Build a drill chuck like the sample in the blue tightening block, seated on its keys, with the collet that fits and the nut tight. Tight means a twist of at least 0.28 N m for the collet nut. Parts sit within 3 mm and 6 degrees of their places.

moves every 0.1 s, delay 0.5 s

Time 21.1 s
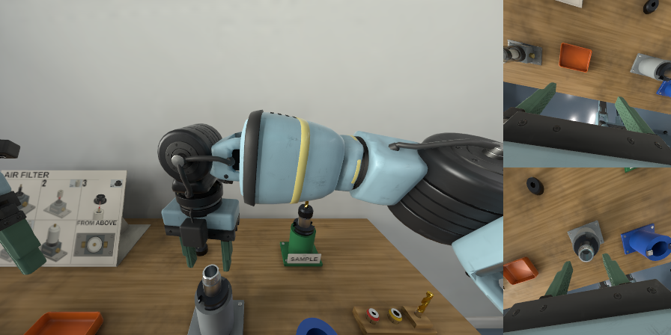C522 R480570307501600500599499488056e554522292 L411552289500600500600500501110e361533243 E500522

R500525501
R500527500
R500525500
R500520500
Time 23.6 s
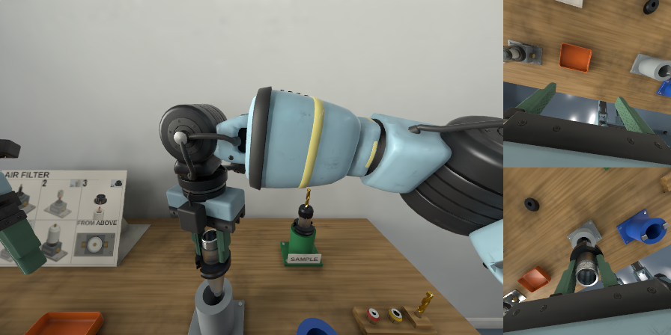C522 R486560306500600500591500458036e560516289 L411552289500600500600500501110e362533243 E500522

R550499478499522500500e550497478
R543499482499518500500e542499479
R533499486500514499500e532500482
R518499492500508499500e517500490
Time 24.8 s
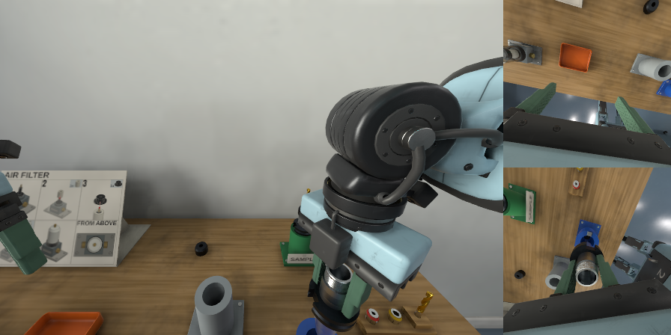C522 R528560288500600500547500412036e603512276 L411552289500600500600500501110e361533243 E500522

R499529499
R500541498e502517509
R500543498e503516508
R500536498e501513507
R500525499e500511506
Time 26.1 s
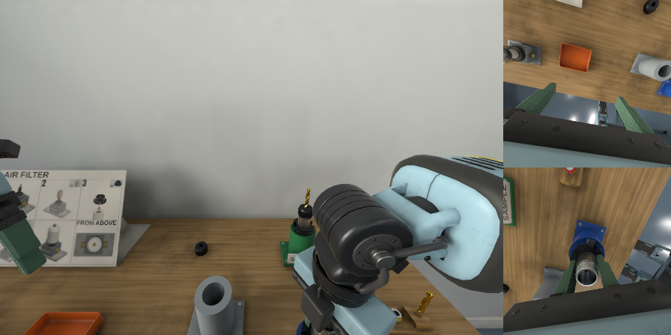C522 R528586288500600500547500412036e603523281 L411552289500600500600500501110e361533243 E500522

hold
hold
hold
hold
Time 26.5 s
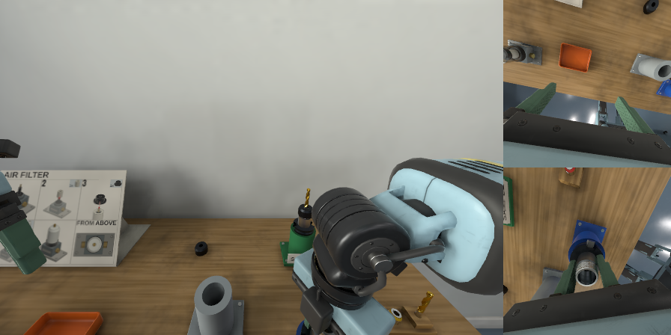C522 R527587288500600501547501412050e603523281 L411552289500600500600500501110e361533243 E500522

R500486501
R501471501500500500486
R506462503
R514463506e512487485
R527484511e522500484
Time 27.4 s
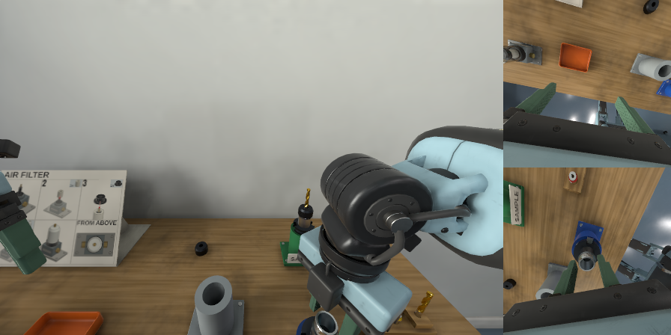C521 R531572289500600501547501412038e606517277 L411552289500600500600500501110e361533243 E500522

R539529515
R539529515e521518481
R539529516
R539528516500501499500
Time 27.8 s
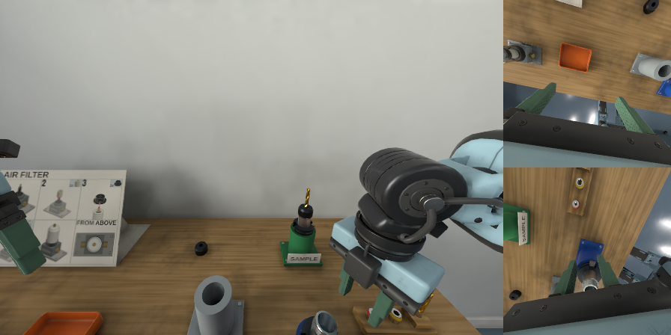C522 R547579295499600499547500412038e619526270 L411551289500600500600500501110e361533243 E500522

R538528514
R532524512
R524518509
R513509505
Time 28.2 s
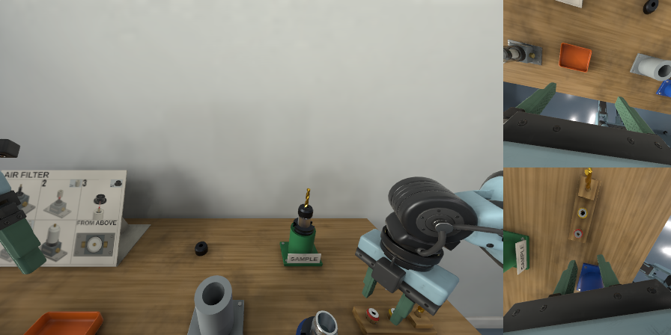C521 R565592302499600500546500411038e630536262 L411552289500600500600500501110e361533243 E500522

R504503502
hold
hold
hold
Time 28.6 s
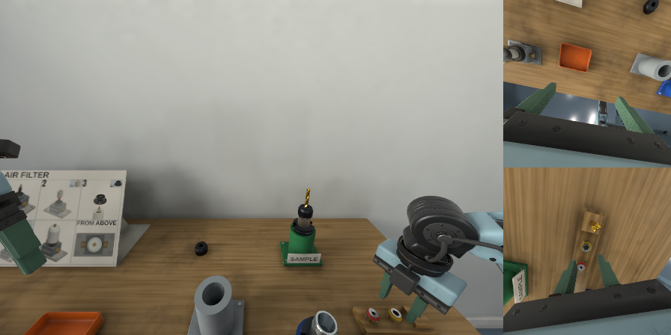C521 R579603308500600499545500411038e635542256 L411552289500600500600500501110e361533243 E500522

R501508500
R502517501
R502520501
R501517500
R500511500
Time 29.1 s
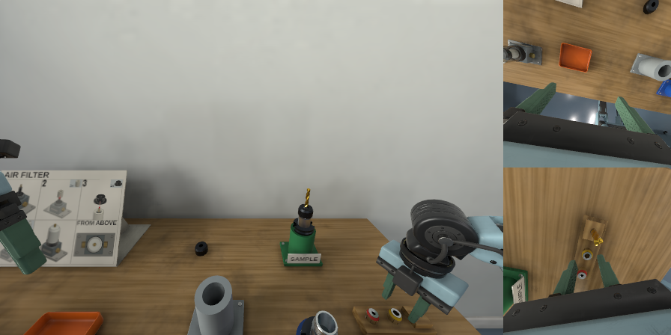C521 R580603308500600500545500411038e635543256 L411552289500600500600500501110e361533243 E500522

R500506500
hold
hold
R500500500500500500462
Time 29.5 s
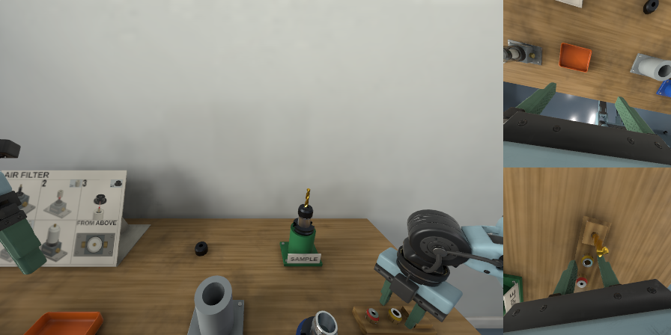C522 R580611308500600500545500411038e635545256 L411552289500600500600500501110e361533243 E500522

hold
hold
hold
hold
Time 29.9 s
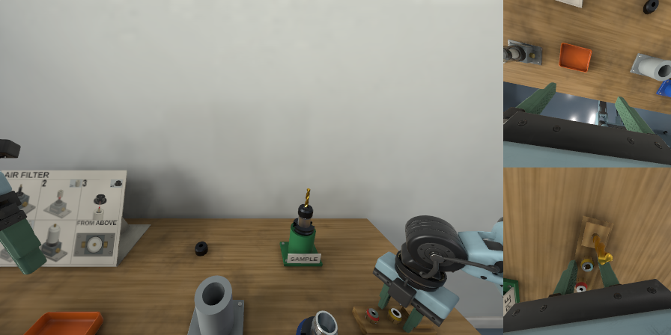C521 R581612309500600500545500411038e635546257 L411552289500600500600500501110e361533243 E500522

hold
R499487500e501493499
R497473499e500488497
R488464495e498484500
R478463491500500500500
R470465489
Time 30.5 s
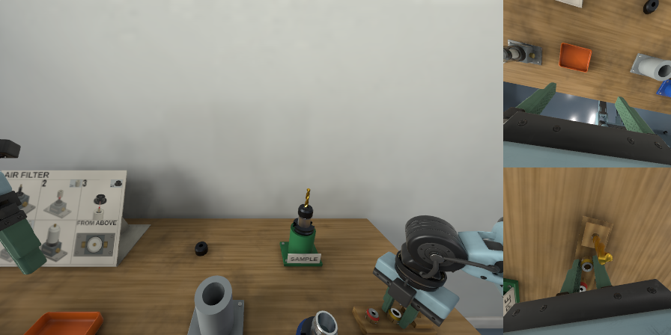C521 R581612309500600500545500411022e635546257 L411552289500600500600500501110e361533243 E500522

R466469487 L500500500
R464471486
R463471486
R463471486
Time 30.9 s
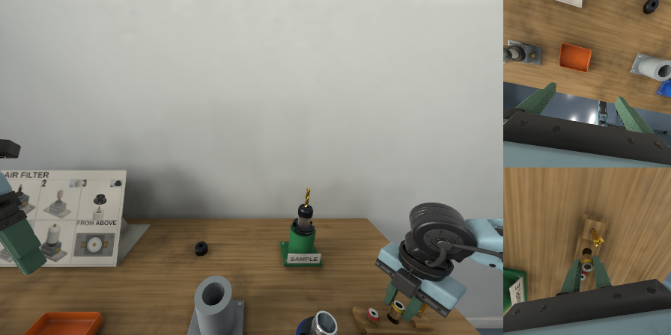C521 R577600307500600500545500411022e634540257 L411551289500600500600500501110e361533243 E500522

R464471486e477475516
R464471486e477474514
R463472486e474475514
R462476485
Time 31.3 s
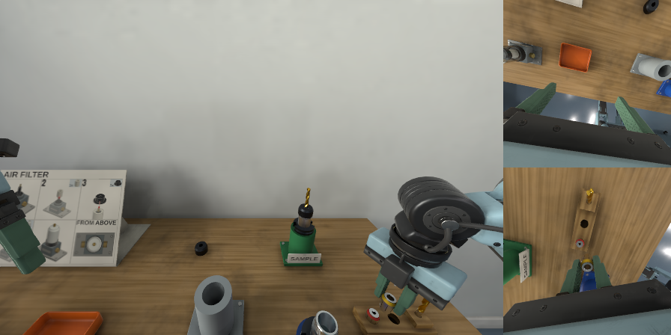C522 R562586301500600500545500411022e627532264 L412551289500600500600500501110e361533243 E500522

R461480485
R465487487
R473494490
R486498494
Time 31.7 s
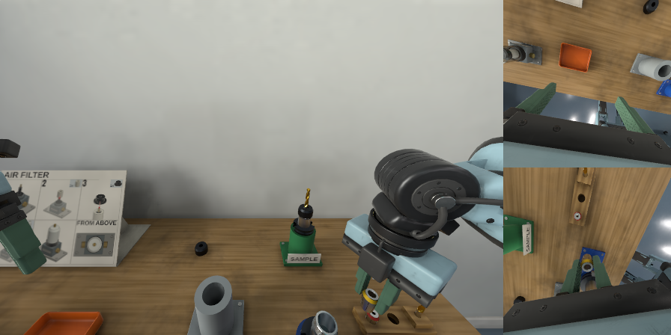C521 R546574295500600500545500411022e616522271 L412552289500600500600500501110e361533243 E500522

hold
hold
hold
hold
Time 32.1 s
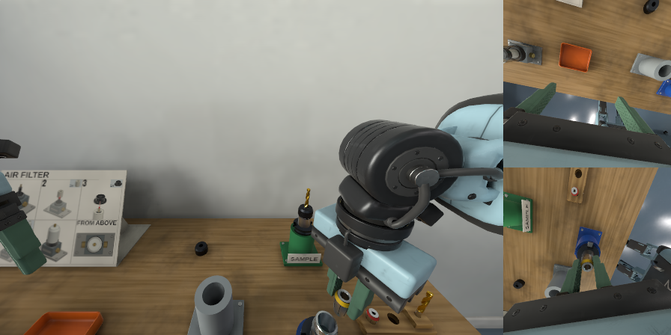C521 R530566289500600500545500411022e604515276 L412552289500600500600500501110e361533243 E500522

R500509500e500500500
R500517500
R500519500
R500517500
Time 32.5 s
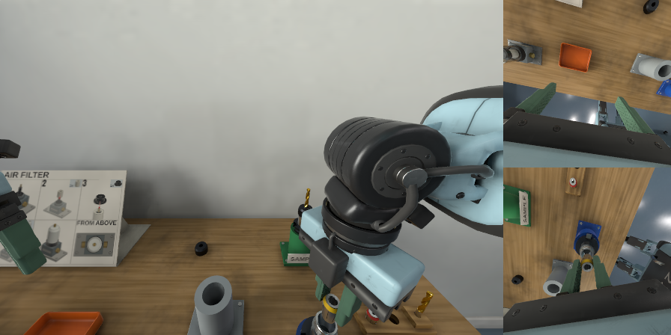C521 R528566288500600500545500411022e604514277 L412552289500600500600500501110e361533243 E500522

R500512500
R500506500
R500502500
hold
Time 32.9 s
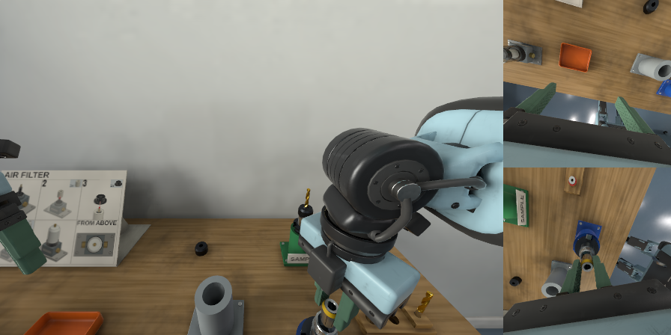C521 R528571288500600500545500411022e604516278 L412552289500600500600500501110e361533243 E500522

hold
R500500500500501500514
R500500500500501500511
R500500500500500500500
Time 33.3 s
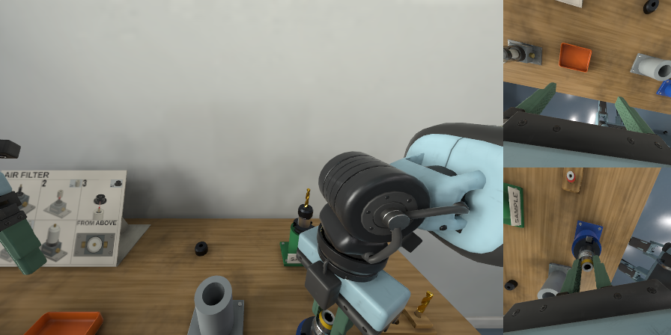C521 R528576288500600500545500411022e604518279 L412552289500600500600500501110e361533243 E500522

hold
hold
hold
R505486502500500500494
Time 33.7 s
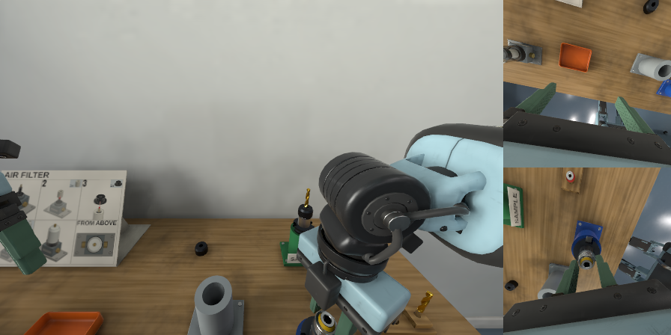C521 R528576288500600500544500410034e604518279 L412552289500600500600500501110e361533243 E500522

R512475504
R528485509e523502484
R543503514e534513480
R551512516e538521477
R552515516e536524476
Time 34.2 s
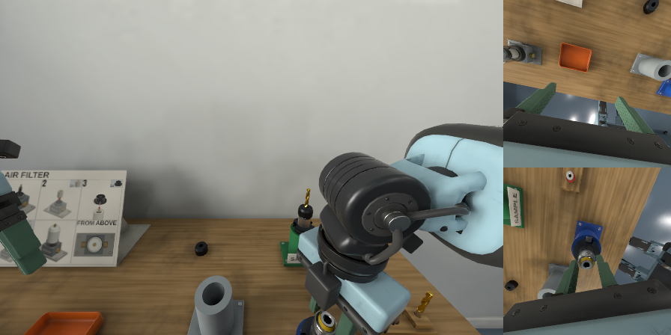C522 R529573288500600500544500410027e605517278 L412552289500600500600500501110e361533243 E500522

R551516515e532523475
R550515515500501499500
R550515516
R550516517
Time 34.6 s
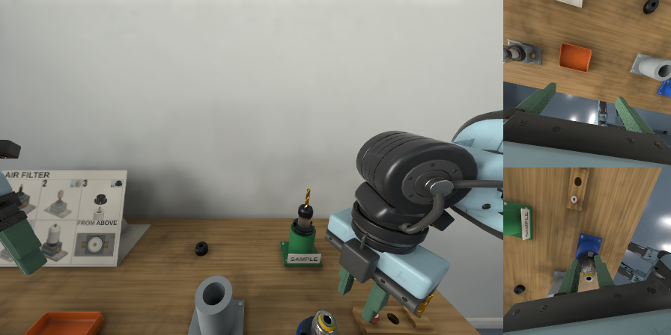C521 R545572293499600500544500410027e618522270 L412552289500600500600500501110e361533243 E500522

R550516516
R549515515
R543512513e511509481
R533510511
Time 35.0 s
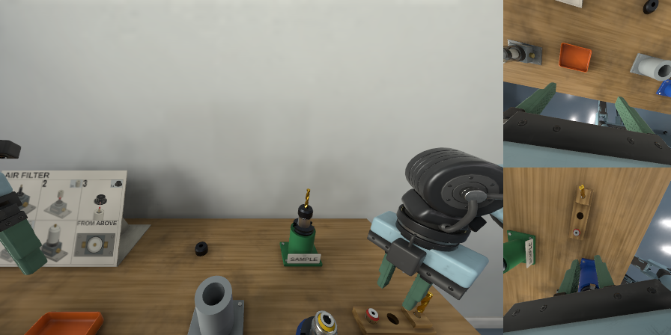C521 R567579300500600500544500410027e631532259 L411552289500600500600500501110e361533243 E500522

R517505506
R505501502
hold
hold
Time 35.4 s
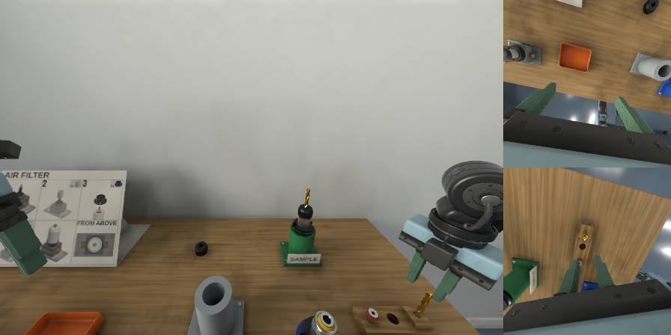C521 R588585307499600499544500410027e638539249 L411552289500600500600500501110e361533243 E500522

hold
R500510500
R500520500
R500527499
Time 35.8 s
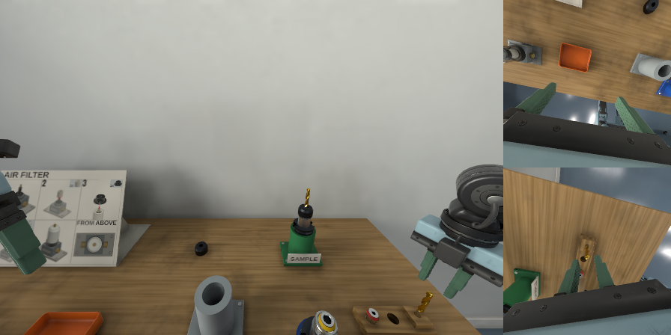C521 R593586308500600500544500410027e639540248 L412552289500600500600500501110e361533243 E500522

R500528500
R500525500
R500520500
R500513500
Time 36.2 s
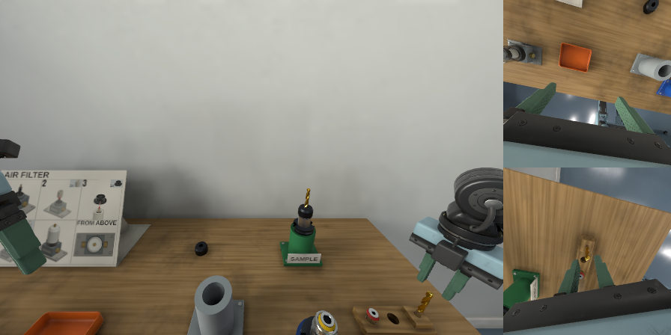C521 R593591308500600500544500410027e639541248 L412552289500600500600500501110e361533243 E500522

R499506500
hold
R500500500
R500500500501500500472
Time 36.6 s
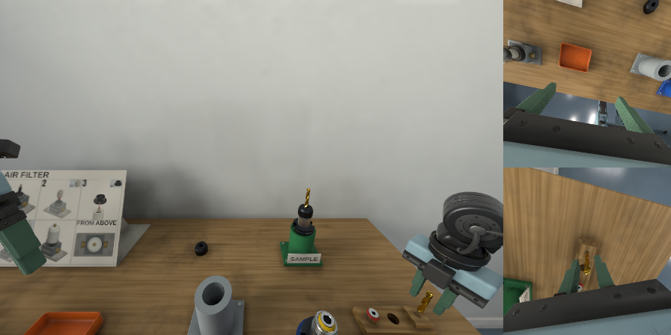C521 R593601308500600500543500410027e639545248 L412552289500600500600500501110e361533243 E500522

hold
hold
hold
hold
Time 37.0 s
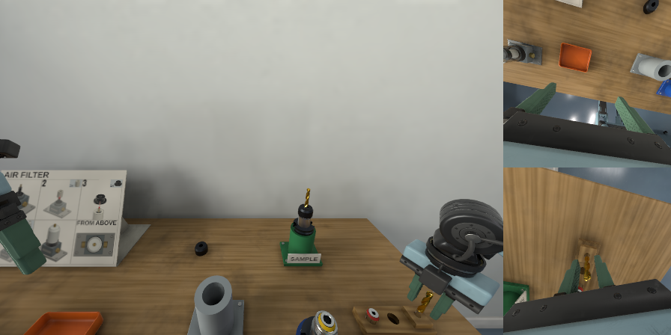C521 R593603308500600500543500410027e639545248 L412552289500600500600500501110e361533243 E500522

hold
R500486500
R499471500
R493462498e497485502
R484460495
R473464491
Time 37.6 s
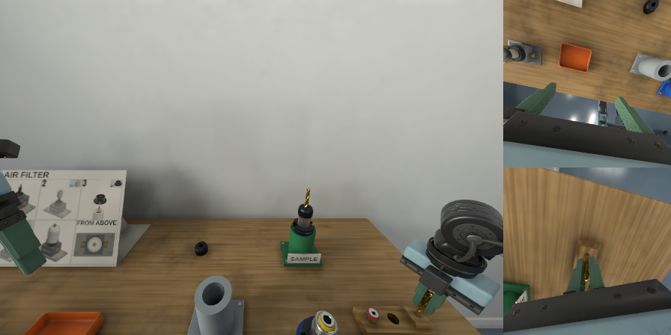C521 R593603308500600500543500410009e639545248 L412552289500600500600500501110e361533243 E500522

R463472488
R459476487
R458476488
R458477488e481477520
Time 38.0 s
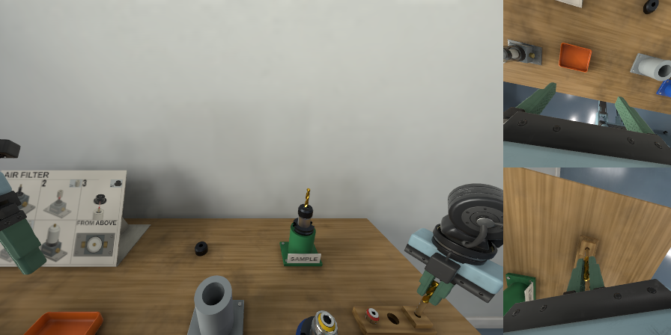C521 R590590308500600501543501410009e638540249 L411552289500600500600500501110e361533243 E500522

R458477487e480476519
R459477486e478478519
R459477487e475477519
R459476488e473475517
